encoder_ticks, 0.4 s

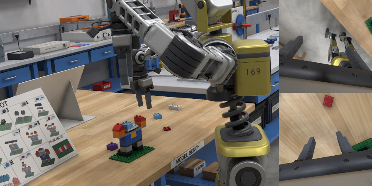R joints 99 79 -110 122 -93 85 3, 330 -345 128, -7 -5 -100, -63 78 1, 54. L joints 127 69 -88 117 -59 115 -124, 311 290 380, 0 0 -100, 0 -100 0, 110. Torso joints 477. Base. Camera 144 1558 628, 10 -97 -23, -99 -9 -8
3179,2952,800,3435,986,3019,2088,54,3490,2829,1049,3378,1372,3358,633,110,477,0,0,2048

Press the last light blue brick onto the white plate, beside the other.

3121,3097,792,3338,944,2939,1932,54,3490,2829,1049,3378,1372,3358,633,110,477,0,0,2048
